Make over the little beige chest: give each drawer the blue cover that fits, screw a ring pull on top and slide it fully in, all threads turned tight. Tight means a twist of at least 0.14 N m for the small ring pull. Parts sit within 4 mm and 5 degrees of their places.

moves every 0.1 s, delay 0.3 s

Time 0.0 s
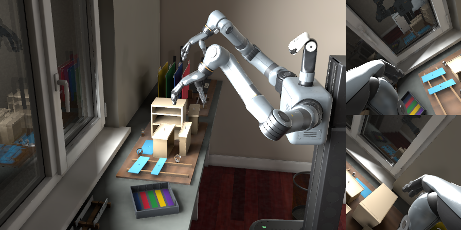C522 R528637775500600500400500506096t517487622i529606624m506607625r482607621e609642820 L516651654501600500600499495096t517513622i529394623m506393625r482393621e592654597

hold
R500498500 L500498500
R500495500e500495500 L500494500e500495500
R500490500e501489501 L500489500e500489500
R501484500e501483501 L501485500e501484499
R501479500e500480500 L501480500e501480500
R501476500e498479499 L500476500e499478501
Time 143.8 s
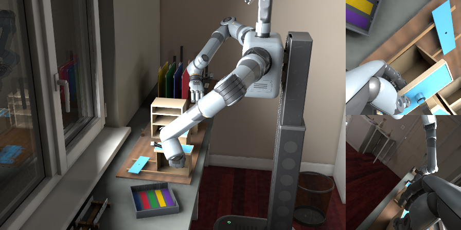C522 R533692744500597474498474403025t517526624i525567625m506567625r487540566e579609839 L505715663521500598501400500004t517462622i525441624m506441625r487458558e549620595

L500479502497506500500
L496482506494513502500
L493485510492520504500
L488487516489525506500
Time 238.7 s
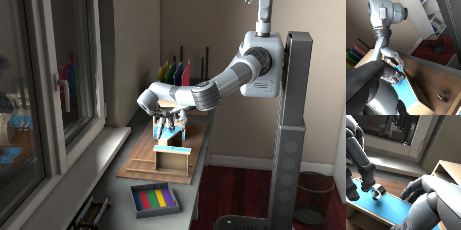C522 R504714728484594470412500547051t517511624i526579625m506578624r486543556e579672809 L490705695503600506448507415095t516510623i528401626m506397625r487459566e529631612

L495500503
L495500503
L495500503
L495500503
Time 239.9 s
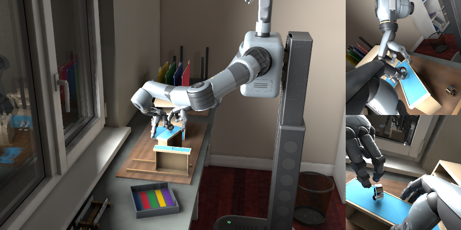C522 R504714728484594470412500547051t517511624i526579625m506578624r486543556e579672809 L484705699503600506448507415096t516510623i528401626m506396625r487459566e525634617

L497499505
L499500504
hold
L500500501
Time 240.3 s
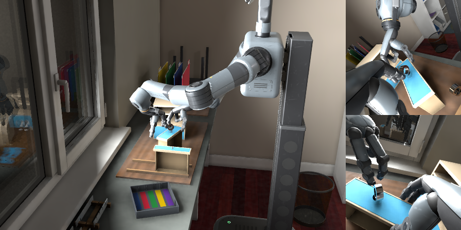C522 R504714728484594470412500547051t517511624i526579625m506578624r486543556e579672809 L482705700503600506448507415096t516510623i528401626m506396625r487459566e523633619

hold
hold
Rt502540490i499481497m500480494 L497500498500496500500t500493501i500501499m500505500
L494500497499492500500i500501499
Rt502538491i499482497m500481494 L496500502499491500500t500493500i500500499m500505500
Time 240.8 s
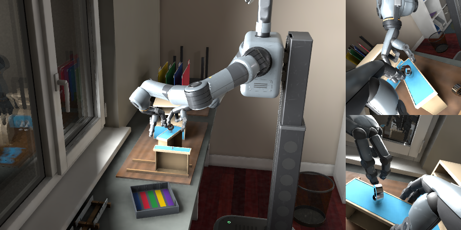C522 R504714728484594470412500547051t517511624i526579625m506578624r486543556e579672809 L482705702503600506448507415095t516510623i528401626m506396625r487459566e523634620

L501500508499492501500t500496500i500498498m500505500
Rt502537491i499482497 L504500511499491501500t500496500m500505500
Ri499483497 L506500512500491500500t500495500m500505500
Ri499483497 L508500512500491500500t500495500i500501499m500505500
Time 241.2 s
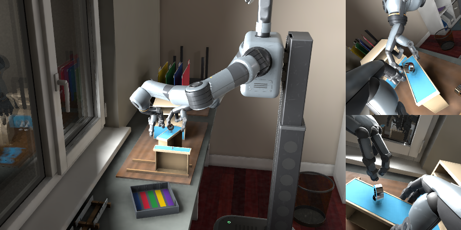C522 R504714728484594470412500547051t517511624i526579625m506578624r486543556e579672809 L480705702502600505459505409082t517502624i528405627m506402624r487459566e524633618

Rt502536491i499483497 L510500512499491501500t500495500i500504500m500505500
L512500511499491501500t500495500i500505500m500505500
L513500510499492500500t500495500i500505500m500505500
L513501509499492500500t500496500i500505500m500505500
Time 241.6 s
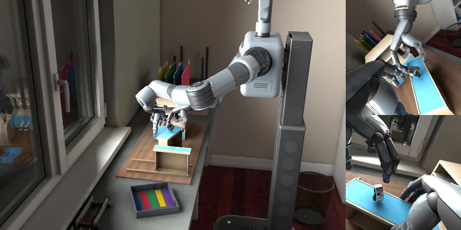C522 R504714728484594470412500547051t516511624i526579625m506578624r486543556e579672809 L484705708501600504472504404073t517496624i528405625m506409624r487459566e525633617

L514501507499491500500t500496500i500505500m500505500e503495495
L515500505499491500500t500496500i500505500m500505500e504495494
L515499504500491500500t500496500i500505500m500505500e505495493
L515501502500491500500t500496500i500505500m500505500e507498492
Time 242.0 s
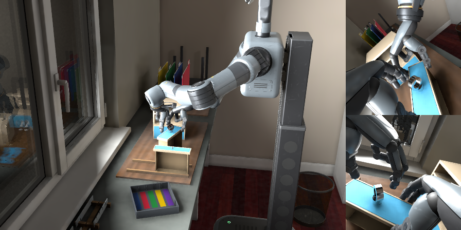C522 R504714728484594470412500547051t516511623i526579625m506578624r486543556e579672809 L490706711500600502485502401062t517491624i527412625m506415625r487459566e526631614

L513500501499491500500t500496500i500505500m500505500
L508500503499492500500i500505500m500505500
L503501504499492500500t500497500i500505500m500505500
L500501503499495500500t500496500i500505500m500505500
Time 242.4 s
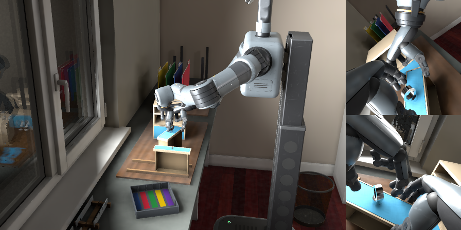C522 R504714728484594470412500547051t516511623i526579625m506578624r486543556e579672809 L496706712500600501498501400051t517486624i527418625m506421625r487459566e529630611

Lt500496500i500505500m500505500
Rt503536492i499483497m500482495 Lt500496500i500505500m500505500
Lt500496500i500505500m500505500
Lt500496500i500505500m500505500
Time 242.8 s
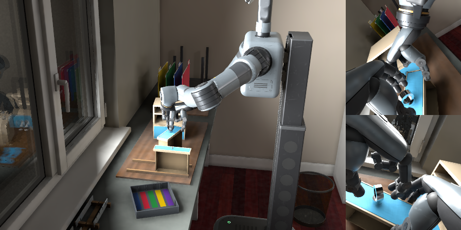C522 R504714728484594470412500547051t516511623i526579625m506578624r486543556e579672809 L497706714500600500506500400042t517483624i526423625m506426625r487459566e529631611

Lt500496500i500505500m500505500
Lt500496500i500505500m500505500
Lt500495500i500505500m500505500
Lt500495500i500505500m500505500
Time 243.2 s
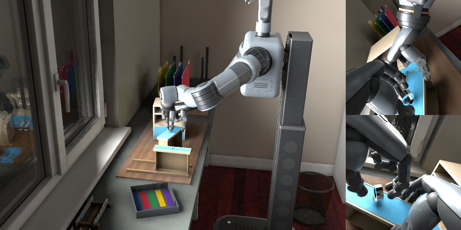C522 R504714728484594470412500547051t516511624i526579625m506578624r486543556e579672809 L497706713500600500506500400030t517478624i526430625m506433625r487459566e529631611

Lt500495500i500505500m500505500
Lt500495500i499505500m500505500
Lt500495500i499505500m500505500
Lt500495500i500501500m500505500
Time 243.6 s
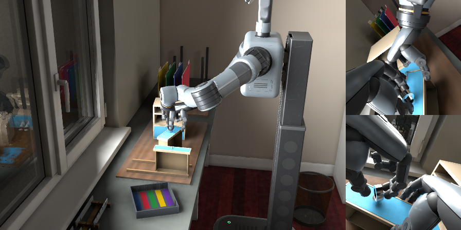C522 R504714728484594470412500547051t516511624i526579625m506578624r486543556e579672809 L497706713500600500506500400018t517472624i525436625m506440625r487459566e529631611

Lt500495500m500501500
L500500499t500495500
Lt500495500
Lt500498499i500502499m500502499
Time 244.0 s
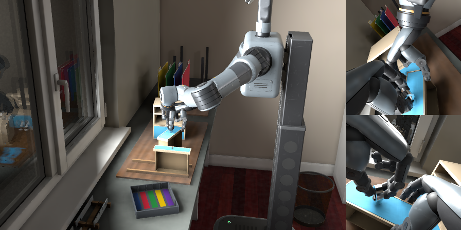C522 R504714728484594470412500547051t516511624i526579625m506578624r486543556e579672809 L497706714500600500506500400009t517466624i525438625m506443625r487459566e529632611

Lt501488496i499508498m500508497r500500499
Lt502477490i499514495m500514493r500500497
Lt504469485i499518493m500518490
Rt504536491i499483497 Lr500500497
Lt503471486r500500497
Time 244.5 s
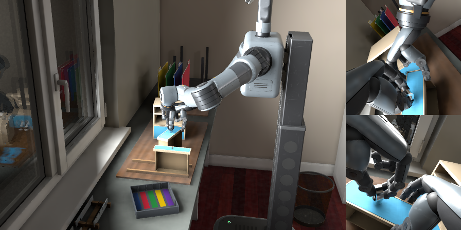C522 R504714728484594470412500547051t516511624i526579625m506578624r486543556e579672809 L497706713500600500506500400005t518463623i525439625m506444625r487459566e529632611

Lt503472486
Lr500500497
hold
L500499499500504500500r500499497
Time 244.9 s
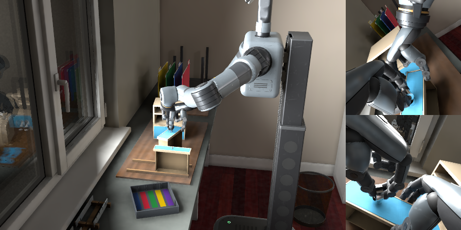C522 R504714728484594470412500547051t517511623i526579625m506578624r486543556e579672809 L497706714500600500506500400002t518461623i525440624m506444624r487459562e529632611

L500499499499511500500
L500499499499517500500
L500499500499519500500r500499498
L500499500499519500500
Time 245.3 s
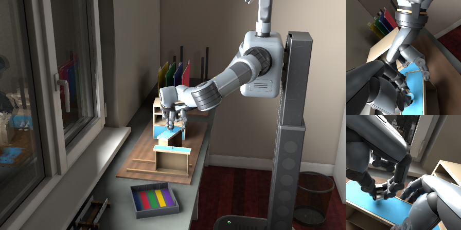C522 R504714728484594470412500547051t517511623i526579625m506578624r486543556e579672809 L497706713499600501498501400002t518461622i525440624m506444624r487459558e529631612

L499499499499519500500
L499499499499519500500
L499499499498518500500
L499499499498518500500
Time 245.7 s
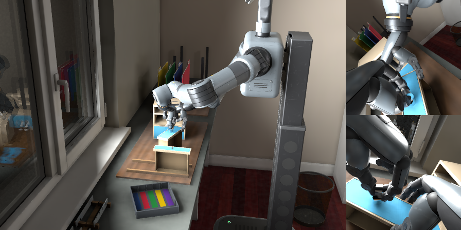C522 R504714728484594470412500547051t517511623i526579625m506578624r486543556e579672809 L497706714500600501470501405002t518460622i525440624m506445624r486458556e525631616

L499499499499519500500
L499499499499519501500
L499499499499519501500
L499499499499519501500e490499515
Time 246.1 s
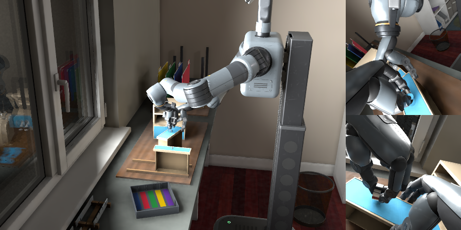C522 R504714728484594470412500547051t517511623i526579625m506578624r486543556e579672809 L497706714500600501445501416002t517460622i525440624m506445624r486458556e521632621

L499499499499518501500
L499499499498518501500
L499499499498519501500
L499499499499519501500
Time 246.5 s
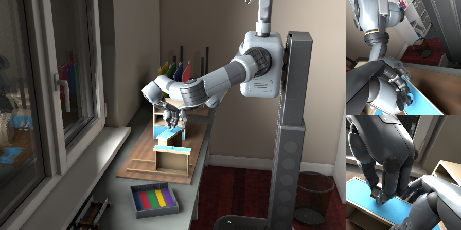C522 R504714728484594470412500547051t517511623i526579625m506578624r486543556e579672809 L497706714500600502426501432002t517460622i525440624m506445624r486458556e519633625

L499499499499518501500
L499499499499519501500
L498499499499519501500
L498500499499519501500e494496514
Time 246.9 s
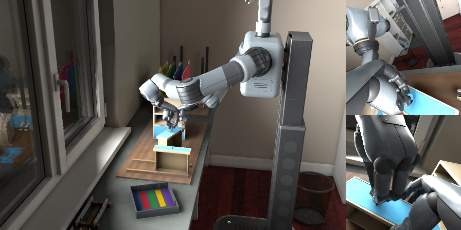C522 R504714728484594470412500547051t517511623i526579625m506578624r486543556e579672809 L497706713501600501409501458001t517460622i525440624m506445624r486458556e515634633

L499499499499518502500
L499499499499518502500
Rt501536492i500483497 L499499499499519501500
L499499500499519501500
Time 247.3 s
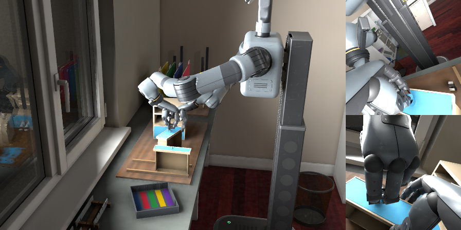C522 R503714728484594470412500547051t518511623i526579625m506578624r486543556e579672809 L497706713501600501402501482001t517460622i525440624m506445624r486458556e513634639

L499499500500518502500
L499499499500518502500
L499499499500519502500
L499499500500518501500
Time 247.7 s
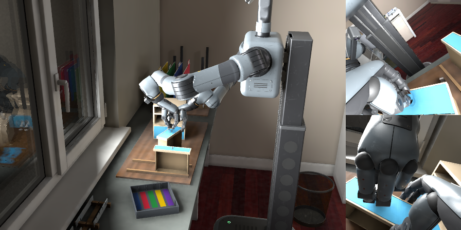C522 R503714728484594470412500547051t517511623i526579625m506578624r486543556e579672809 L497706713501600501401501514001t517460622i525440624m506445624r486458556e511634646

L499499500499518501500t504474487i499517493m500514492e496494512
L499499500500519502500t503477489i499516494m500512493
L499499500500519502500t502481492i499513495m500510495r500499500e496488508
L499499500500518501500t502482493i499512496m500509496e495485510
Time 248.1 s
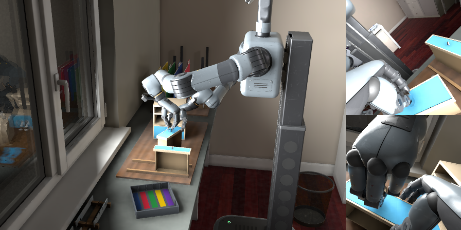C522 R503714728483594470412500547051t517511623i526579625m506578624r486543556e579672809 L497706713502600500409501541000t517460622i525440624m506446623r486458556e509633651

L499499500500518501500t503480492i499513495m500510495
L500499501500518501500t504477490i499514495m500511494e497489508
L500499500500518501500t503481493i499512496m500509496e496484509
L500499500501518501500
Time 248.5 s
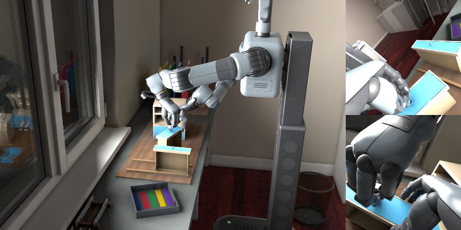C522 R503714728483594470412500547051t517511623i526579625m506578624r486543556e579672809 L496706713501600500424501565001t516461622i525441624m506446624r486457556e508629656

L500499500501518501500
L500499500500518501500t503480492m500508496
Ri500484497m499481494 L500500500500519501500e499493504
Ri500484497 L500499501501519501500e497483508
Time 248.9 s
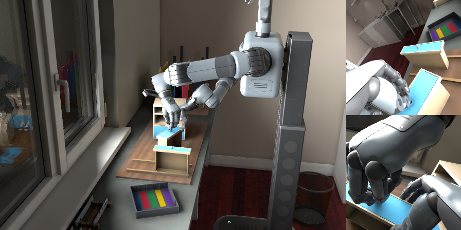C522 R503714728484594470412500547051t517511623i526579625m506578624r486543556e579672809 L496706713501600500444501583001t516462623i525441624m506447624r486457556e507624659

Ri500484497 L500499501501518500500
L500499500500513500500
L500499500500507501500
hold
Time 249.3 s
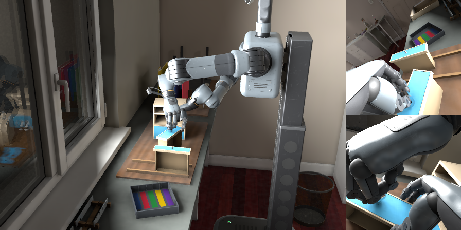C522 R504714728484594470412500547051t516511623i526579624m506578624r486543556e578673809 L496706713501600500470500595001t517462623i525441624m506447624r486457556e506620661

L500498500501500500500
hold
hold
hold
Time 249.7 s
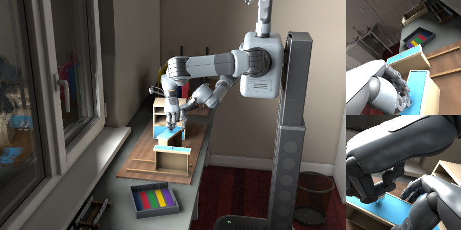C522 R503714728484594470412500547051t516511623i526578624m506578624r486543556e579673809 L496706713501600499476501597001t517462623i525441624m506447624r486457556e506620662

hold
L500498499
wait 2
Lt503483494i499509497m500506497
Lt501494498i500503499m500502499
Lt500501500i500499500m500499500
Lt500501500i500499500m500499500
Lt500501500i500498500m500498500
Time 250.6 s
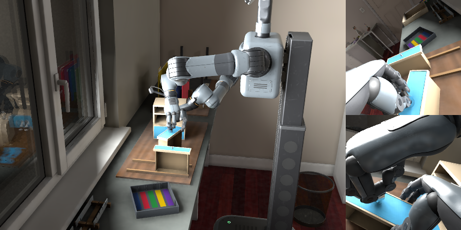C522 R503714728484594470412500547051t516511623i526578624m506578624r486543556e578673809 L496706713501600499476501597002t517462623i525441625m506447624r486457556e506620661

Lt500501500i500498500m500498500
Lt500505500i501495500m500493500r500501502
Lt500512499i501490500m500486500r500502505
Lt501516499i501486500m500483500r500503506
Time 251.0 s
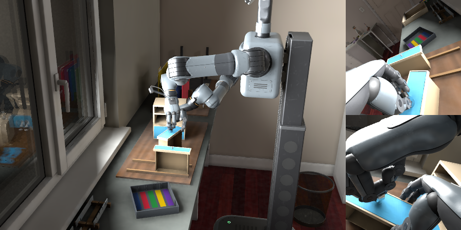C522 R504714728484594470412500547051t516511623i526578624m506578624r486543556e578673809 L496706713500600500476500597008t516465624i525438625m506444624r486457556e506619661

Lt500511500i501491500r500502507
Lr500501505
Lr500500504
hold
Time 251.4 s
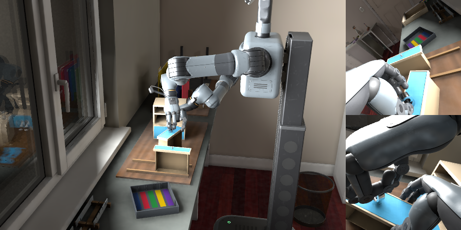C522 R503714728484594470412500547051t516511623i526578624m506578624r486543556e578673809 L496705713500600500476500597037t517480623i526426625m506428624r487460563e506619661

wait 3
Rt504536492i500484498
hold
L500501501
hold
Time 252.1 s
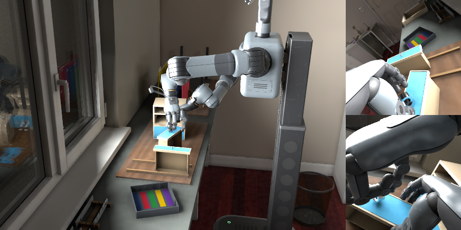C522 R503714728484594470412500547051t516511623i526579624m506578624r486543556e578673809 L496706713500600500476500597039t516481623i526425625m506426624r487460566e506619661

hold
hold
L500499500500493500500t500498500i500501500e500498501
Ri500483497m499482494 L500499501500485500500t501492499i500504499m500503499r500500499
Ri500484497m499482494 L500499502500478500500t501498500i500501500m500501500r500500501
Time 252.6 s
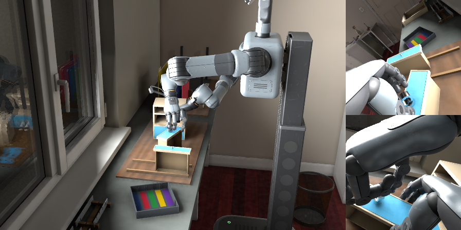C522 R503714728484594470412500547051t517511623i526579625m506578624r486543556e578673809 L496706713501600500476500597039t516481623i526425625m506426624r487460566e506620661

Ri500484497m499482494 L500499501500473500500t501493499i500503500m500503500r500500499
L499499500500471500500t500503501i500499501m500500501r500500501
L500500500501470500500e500502493
L500500500501469500500i500499500
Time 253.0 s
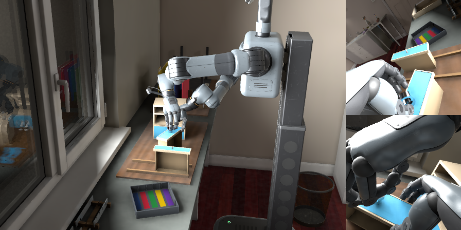C522 R504714728484594470412500547051t517511623i526579625m506578624r486543556e579672809 L496706714500600500457500590032t517476623i526428624m506427624r487460566e506620661

Rt502537492i500484498m499482495 L500499500500469500500m500499500
Ri500484498m499482495 L500500500500469500500
Ri500484498m499482495 L500500499500469500500
Ri500484497 L500500499501469499500e503500481
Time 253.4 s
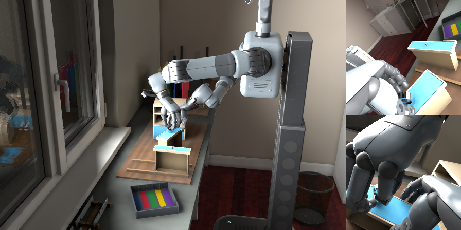C522 R504714728484594470412500547051t517511623i526579625m506578624r486543556e579673809 L496705714500600500418500557035t517479624i526427625m506428625r487460567e507622656

Ri500483497m499482494 L501500500501470499500
Ri500483497m499482494 L500500500500469500500
Ri500484497m499482494 L501500500500469500500
Rt502536492i500484497m499482495 L501499500501469500500e506496476
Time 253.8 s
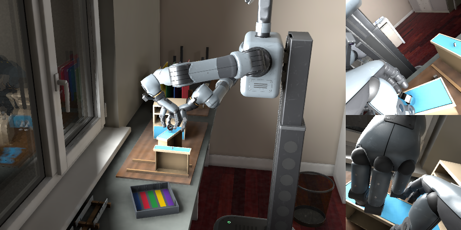C522 R504714728484594470412500547051t517511624i526579625m506578624r486543556e579672809 L496705714500600500401500513036t517479624i526427625m506427624r487460567e508623648

Ri500484498m499482495 L500499500501469500500
Ri500484498m499482495 L500500500500469500500
Ri500484497 L501500500500469500500
Ri500484497 L501500500501469500500e510493477
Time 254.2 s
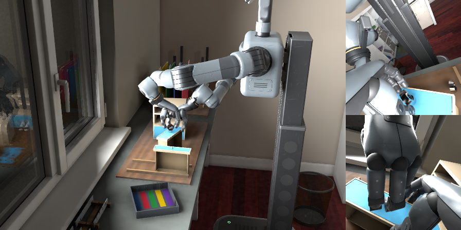C522 R504714728484594470412500547051t517511624i526579625m506578624r486543556e579672809 L496705714500600500406500466036t517479624i526427625m506427624r487460567e511622637

Ri500484497 L500500500501470500500
Ri500484497 L500500500501470500500
Ri500484497 L501501500500469500500e510486481
Ri500484497 L500500500500469500500
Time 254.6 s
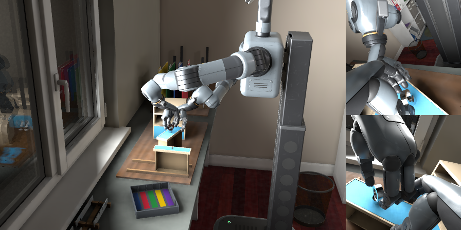C522 R504714728484594470412500547051t517511624i526579625m506578624r486543556e579672809 L496705714500600500432500427036t517479624i526427625m506427624r487460567e515619627

Rt502537492i500484498 L500499500500469500500
Ri500484498 L500500500500470500500
Rt502536492i500484498 L500500501501472500500
Ri500483497m499482494 L501500502501475500500
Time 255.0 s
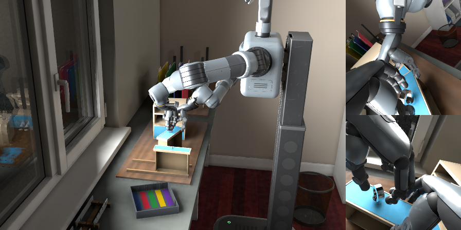C522 R504714728484594470412500547051t517511624i526579625m506578624r486543556e579672809 L496706714499600499467499405036t517479624i526427625m506427624r487460567e518614622

Ri500483497m499482494 L501500501501477500500
Ri500483497m499482494 L500499500501484500500
Ri500484497m499482495 L500500500500493500500
Ri500484497m499482495
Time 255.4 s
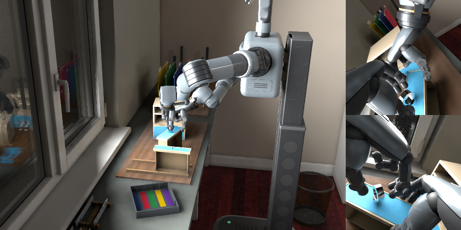C522 R504714728484594470412500547051t517511624i526579625m506578624r486543556e579672809 L496705714500600499513499401036t517479624i526427625m506427624r487460567e523616615

Ri500484497m499482495
Ri500484498m499482495 Lt500498500i500501500m500501500
Ri500484498m499482495 Lt500494500i500505500m500505500
Ri500484498m499482495 Lt500494500
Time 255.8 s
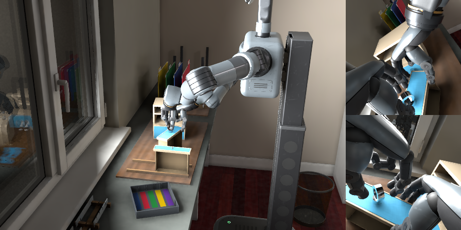C522 R504714728484594470412500547051t517511624i526579625m506578624r486543556e579672809 L496705714500600500523500403036t517479624i526427625m506427624r487460567e524618614

Ri500483497 Lt500494500i500505500m500505500
Ri500483497 Lt500495500i500505500m500505500
Ri500483497 Lt500495500i500505500m500505500
Ri500484497 Lt500495500i500505500m500505500
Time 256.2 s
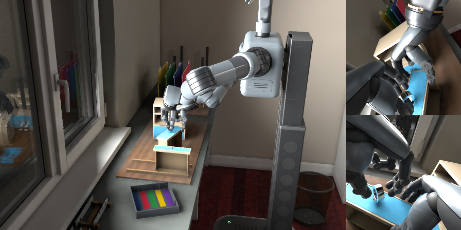C522 R504714728484594470412500547051t517511624i526579625m506578624r486543556e579672809 L496705714500600500523500403026t517474624i525431625m506431624r487460567e524618614

Ri500484497 Lt500495500i500505500m500505500
Ri500484497m499482494 Lt500495500i500505500m500505500
Ri500484497m499482494 Lt500494500i499505500m500505500
Ri500484497m499482494 Lt500499500i499506500m500505500
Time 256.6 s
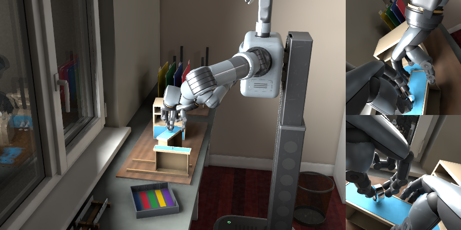C522 R504714728484594470412500547051t517511624i526579625m506578624r486543556e579672809 L496705714500600500523500403013t517467624i525438625m506438625r487460567e524618614

Ri500484498m499482495 Lt500500499i500501499m500505500
Ri500484498m499482495 Li500500499m500505500
Ri500484498m499482495 Lt501487497i499507498m500503498r500500499
Ri500483497m499482495 Lt502475491i499513496m500508495r500500497
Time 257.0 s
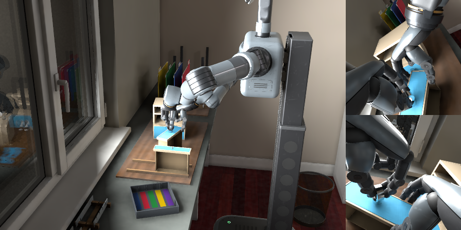C522 R504714728484594470412500547051t517511624i526579625m506578624r486543556e579672809 L496705714500600500523500403008t517467624i525441625m506443625r487460567e524618614

Ri500483497m499482495 Lt504465485i498519493m500513492
Ri500483497m499482495 Lt505465483i498519492m500515491r500500497
Ri500484497m499482495 Lt505467484r500500497
Rt503536492i500484497m499481494 L499499500500500500500r500500497
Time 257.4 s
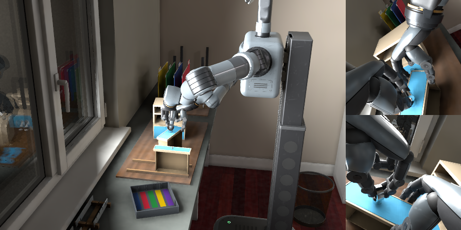C522 R504714728484594470412500547051t516511624i526579625m506578624r486543556e579672809 L496706714500600500523500403004t517463624i524443625m506444624r487460565e524618614

Ri500484497m499481494 Lt504469485r500500497
Ri500484498 Lt502478491i499510496m500513494r500500497
Ri500484498m499481495 Lt502479492i499509497
Ri500484498m499481495 Lr500499497
